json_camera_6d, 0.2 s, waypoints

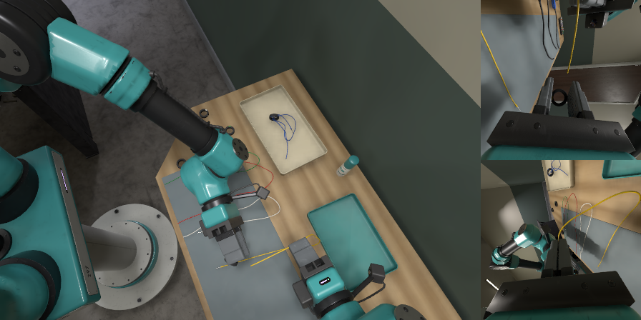R 117 172 512, -34 -62 71, 25 67 70, 0. L -7 194 543, 39 89 -21, -26 -12 -96, 28. Camera 686, -1 -37 -93
{"right": {"position": [0.117, 0.172, 0.512], "rotation": [0.907, -0.413, 0.076, 0.247, 0.671, 0.699], "gripper": 0.000}, "left": {"position": [-0.007, 0.194, 0.543], "rotation": [0.882, -0.433, -0.186, -0.259, -0.116, -0.959], "gripper": 0.028}}

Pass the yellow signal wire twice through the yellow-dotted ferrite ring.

{"right": {"position": [0.119, 0.170, 0.511], "rotation": [0.897, -0.428, 0.113, 0.238, 0.682, 0.692], "gripper": 0.000}, "left": {"position": [-0.007, 0.194, 0.543], "rotation": [0.882, -0.433, -0.186, -0.259, -0.115, -0.959], "gripper": 0.000}}
